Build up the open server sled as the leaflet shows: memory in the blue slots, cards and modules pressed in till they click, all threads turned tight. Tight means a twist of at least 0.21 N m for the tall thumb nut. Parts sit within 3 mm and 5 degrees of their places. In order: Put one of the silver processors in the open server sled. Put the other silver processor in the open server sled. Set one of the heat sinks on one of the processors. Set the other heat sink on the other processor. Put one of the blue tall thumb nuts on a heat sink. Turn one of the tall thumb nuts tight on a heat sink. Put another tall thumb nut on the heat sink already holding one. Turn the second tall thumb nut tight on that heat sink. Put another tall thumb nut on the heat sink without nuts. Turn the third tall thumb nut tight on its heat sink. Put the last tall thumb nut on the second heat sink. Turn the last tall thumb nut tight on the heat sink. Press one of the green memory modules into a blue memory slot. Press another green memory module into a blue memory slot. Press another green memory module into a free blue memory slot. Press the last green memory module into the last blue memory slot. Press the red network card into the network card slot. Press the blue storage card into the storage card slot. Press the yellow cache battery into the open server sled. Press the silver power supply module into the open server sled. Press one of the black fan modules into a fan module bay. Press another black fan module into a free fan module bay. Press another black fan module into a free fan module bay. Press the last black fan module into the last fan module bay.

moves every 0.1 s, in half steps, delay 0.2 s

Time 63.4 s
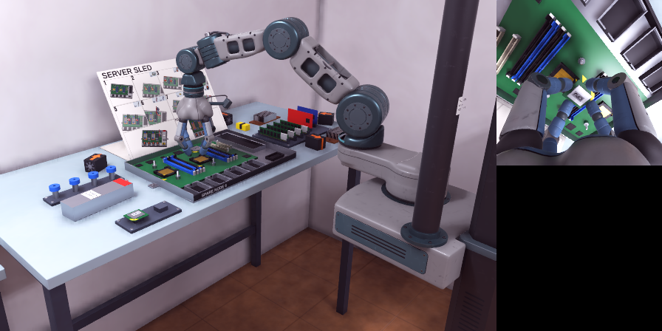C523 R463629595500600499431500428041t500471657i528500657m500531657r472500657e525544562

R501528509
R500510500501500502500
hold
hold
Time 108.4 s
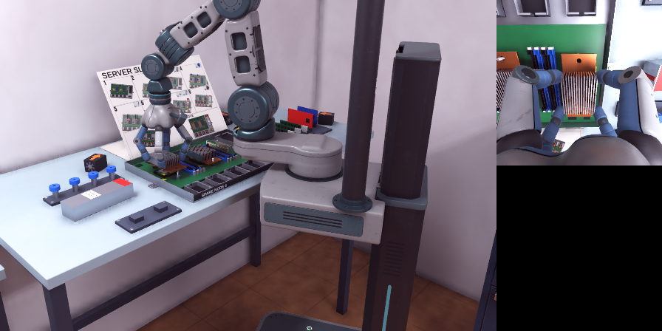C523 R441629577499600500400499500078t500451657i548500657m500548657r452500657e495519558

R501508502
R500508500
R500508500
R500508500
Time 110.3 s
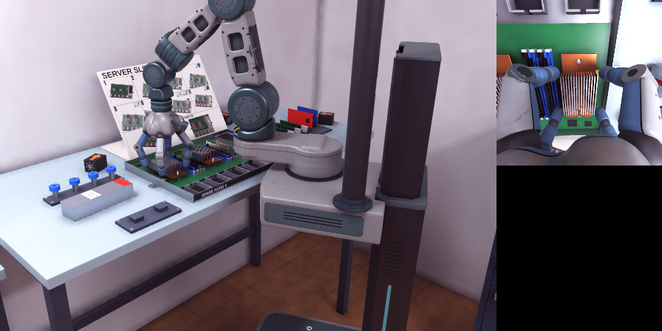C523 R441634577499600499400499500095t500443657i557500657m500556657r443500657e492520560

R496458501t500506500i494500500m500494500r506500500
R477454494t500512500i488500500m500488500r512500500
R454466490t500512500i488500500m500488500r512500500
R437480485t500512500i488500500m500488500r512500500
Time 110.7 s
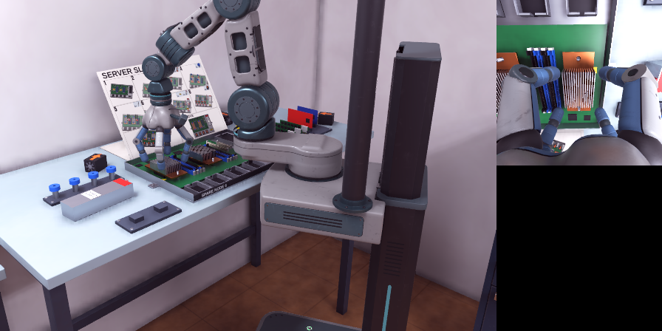C523 R440628577499600500400499500089t500446658i555500657m500554657r446500657e495519559

R432490486502498499500t500512500i488500500m500488500r512500500
R432494486t500512500i488500500m500489500r512500500
R431498484t500511500i488500500m500489500r512500500
R429500485t500506500i495500500m500494500r505500500
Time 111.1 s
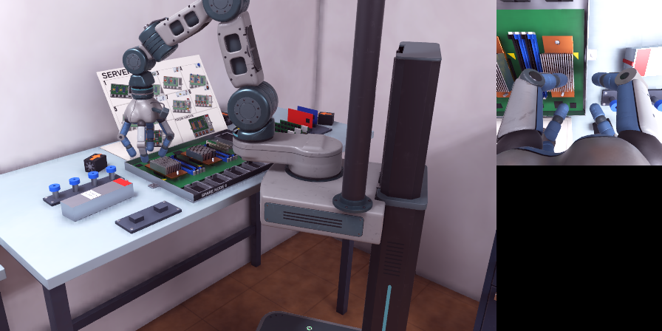C523 R428624574500600500400500499058t500462658i540500657m500539657r460500657e488520558

R431502484t500504500i495500500m500496500r505500500
R432504486i499500500m500499500r502500500
R435508486t500507498i490500497m500491497r511500497
R449516489t500501500i497500500m500497500r502500500
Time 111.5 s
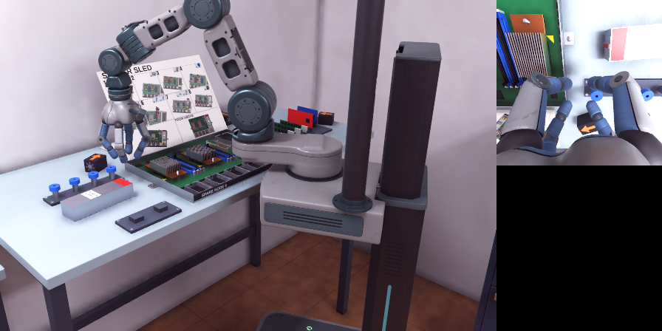C523 R413624571500600500400500499042t500471658i531500657m500532657r469500657e477524557

R466522492t500505498i491500497m500491497r509500497
R483516497t500497500i502500501m500501501r497500501
Rt500497500
Rt500496501m500504502
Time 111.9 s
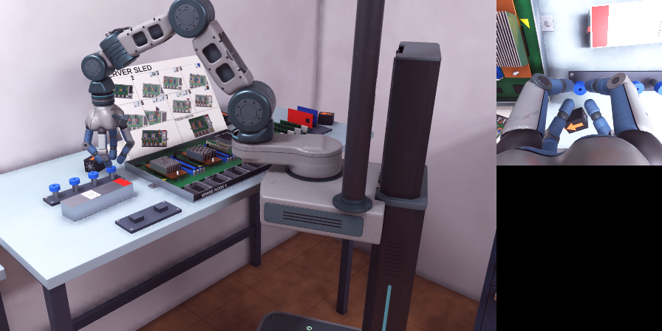C523 R404628569500600500400500499031t500475656i525500656m500525656r476500656e468530557

hold
hold
R503514501
R503524501
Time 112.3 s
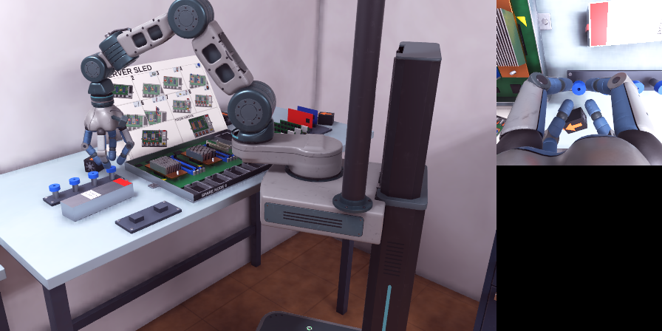C523 R403628569500600500400500499038t500471657i528500657m500528657r472500657e467530557

R500526500
R500520500
R502512499
R500506500
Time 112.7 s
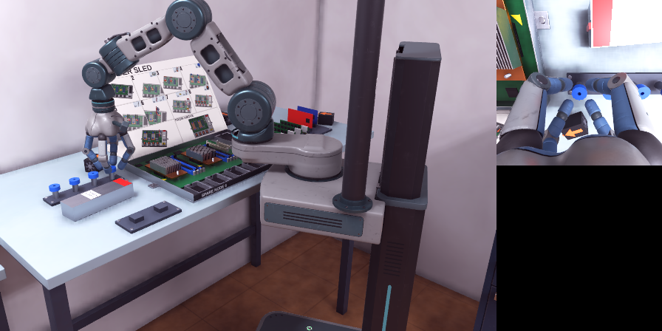C523 R404632569500600500400500499038t500471657i528500657m500528657r472500657e466531557

R500502500499500498500
hold
hold
Rt500504500i496500500m500495500r504500500
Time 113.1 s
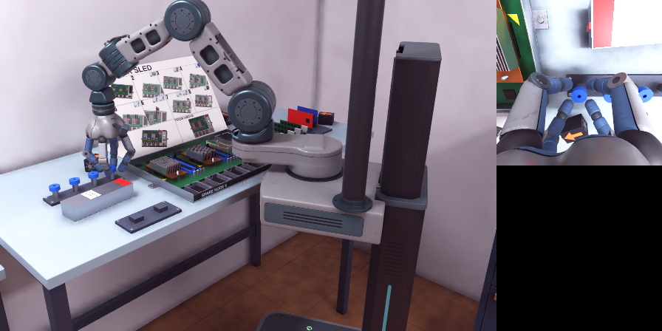C523 R404633569500600500400500499038t500471657i528500657m500528657r472500657e465532558

hold
Rt500504500m500495500r504500500
Rt500504500i496500500m500495500r504500500
Rt500504500i496500500m500495500r504500500
Rt500504500i496500500m500495500r504500500
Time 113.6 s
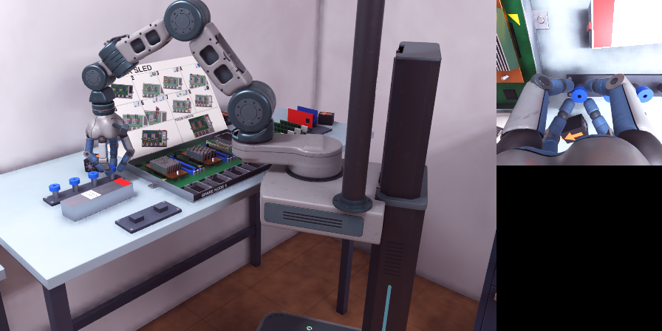C523 R404633569500600500400500499030t500475657i525500657m500524657r475500657e465532558

Rt500499500i501500500m500500499r504500500
Rt500503498i495500498m500494497r505500498
Rt500507497i489500495m500488494r510500495
Rt500509496i487500494m500486494r512500494
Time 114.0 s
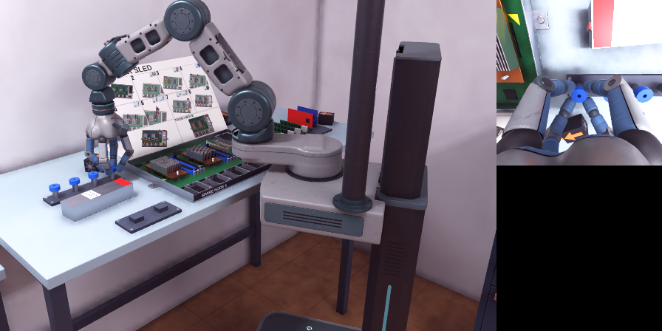C523 R404633569500600500400500499026t500477658i523500658m500522658r478500658e465532558

Rt500506497i490500495m500489495r509500495
hold
Rt500506498
Ri490500496m500489495
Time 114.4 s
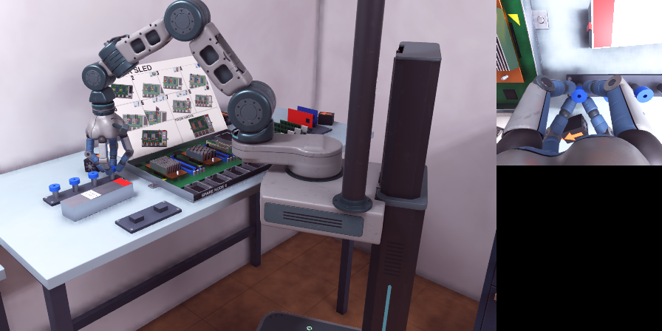C523 R404633569500600500400500499023t500479657i522500657m500521657r479500657e465532558

Rr510500496
Rt500507497i489500495m500488495
R504488502500494500500
R506464505500486500500r511500495
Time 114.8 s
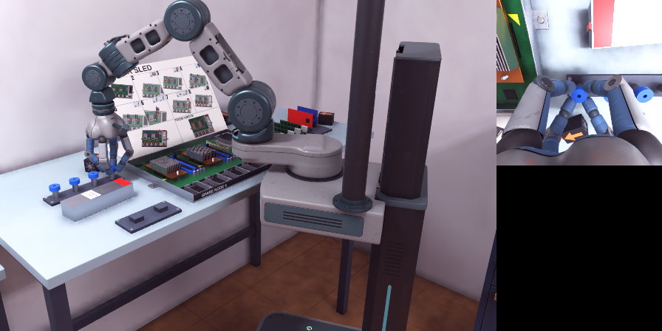C523 R404633569500600500400500499024t500478657i522500657m500521657r479500657e465532558

R521446517500470500500i488500495m500487494
R541444532500450500500t500508497
R556452547500434500500t500508496i487500494m500486493r512500494
R563466554500424500500t500509496i486500494m500485493r513500494
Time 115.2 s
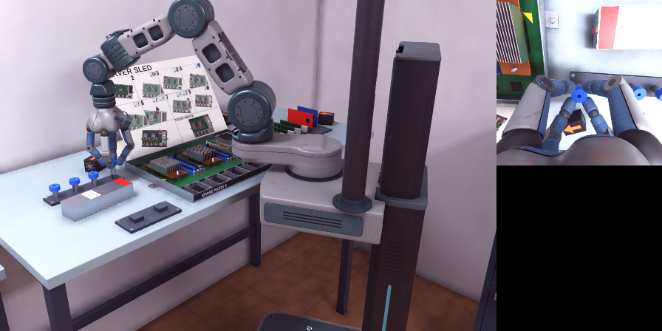C523 R405627570500600500401500488023t500479657i521500657m500521657r479500657e468529558

R568478558500418500500i486500493
R568488558499416498500
R568494558501418497500
R568498558502418499500
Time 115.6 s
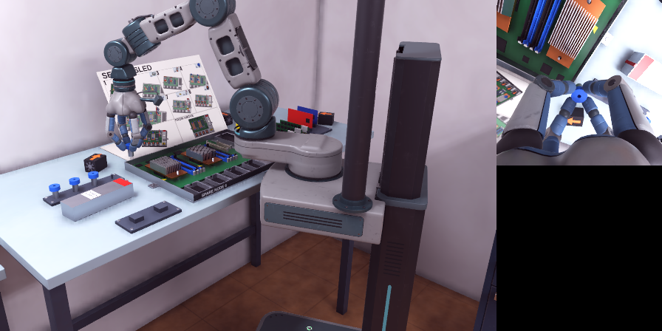C523 R418620581499600500420499440023t500479657i521500657m500521657r479500657e482523564

R570500557500416500500
R571500558500416500500
R569502559500418500500
R568504558502418499500
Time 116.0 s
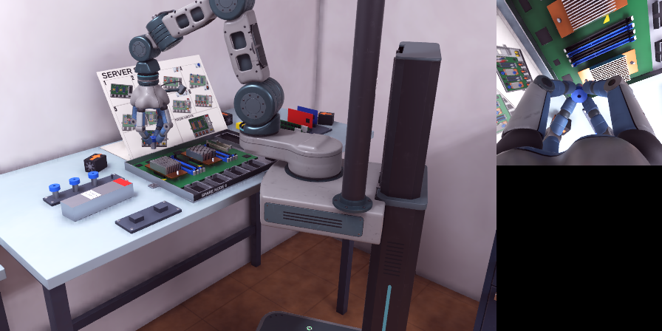C523 R433619592499600500467500405023t500479657i521500657m500521657r479500657e493521571

R567510556501418497500
R563514554499422498500
R551522543500436500500
R534530528500458500500
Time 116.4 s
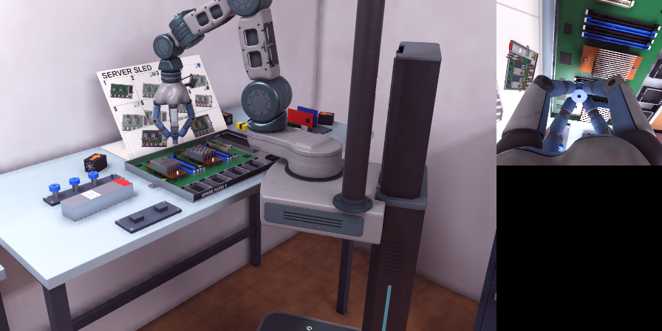C523 R447620604500600500526500403023t500479657i521500657m500520657r479500657e504519577

R516528513502478499500
R505514504
hold
R502498499500500500500
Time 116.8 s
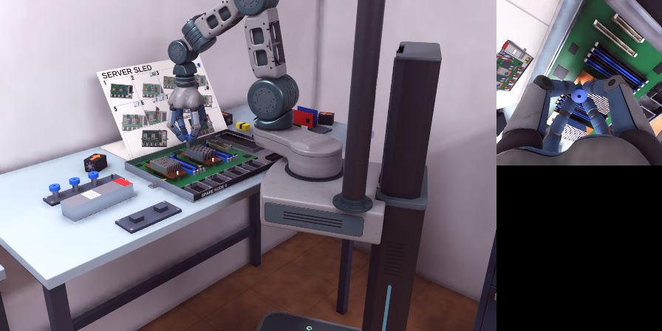C523 R455626611500600500556500417023t500479657i521500657m500520657r479500657e507520582

R500500500
hold
hold
R499504498
R499510498
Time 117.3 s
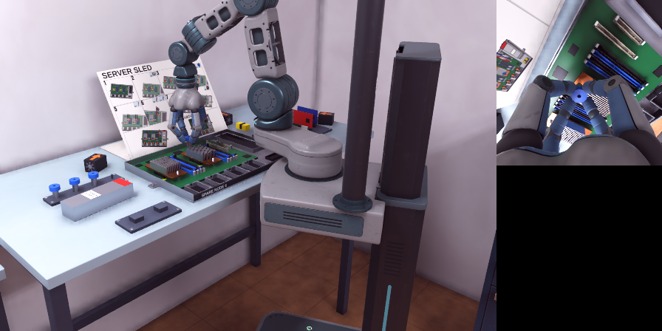C523 R455626611500600500557500418023t500479657i521500657m500520657r479500657e507520582

R500512500498500501500
R500510500
R500508500
R500508500
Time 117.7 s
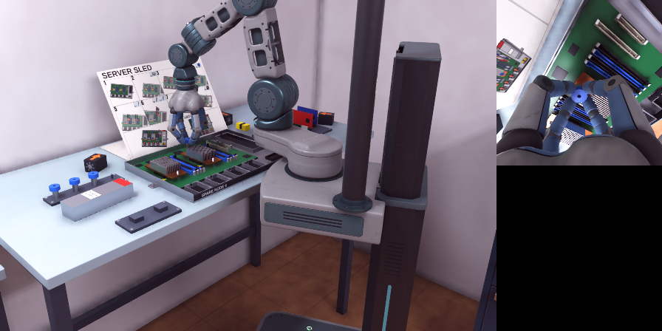C523 R455628611500600500557500418023t500479657i521500657m500520657r479500657e506520583

hold
hold
R500502500500548500500
R500500500500596500500
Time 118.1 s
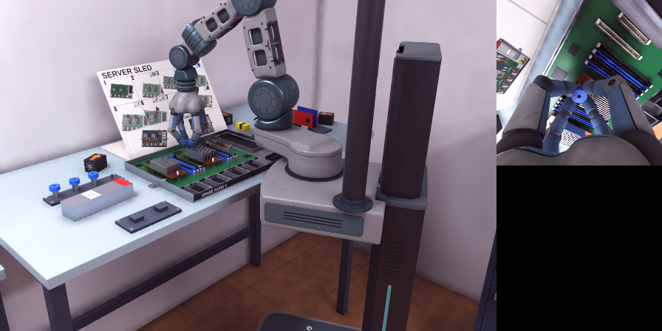C523 R455629611500600499557500418023t500479657i521500657m500521657r479500657e505520583

R498500501500620500500
R500500500500622500500
R500500500500620500500
R500500500499620498500
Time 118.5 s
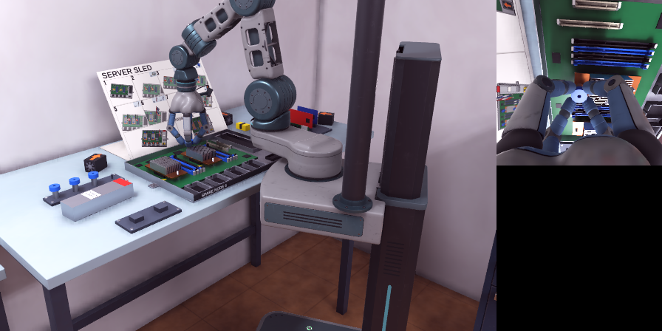C523 R455629611499600500495500400023t500479657i521500657m500521657r479500657e504520581

R500500500499620498500
R500500500499620498500
R500500500500620500500
R500500500500620500500
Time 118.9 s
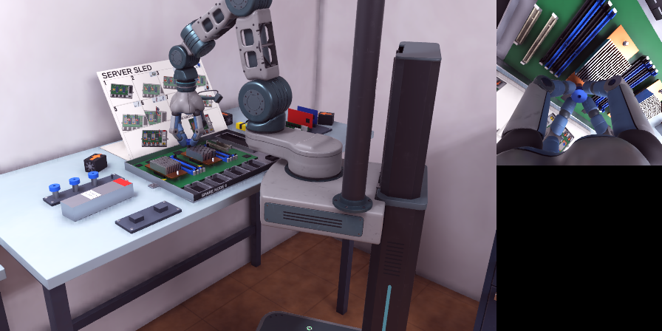C523 R455629611500600500421500438023t500479657i521500657m500521657r479500657e502520578

R500500500500620500500
R500500500499622498500
R500500500499622498500
R500500500500620500500
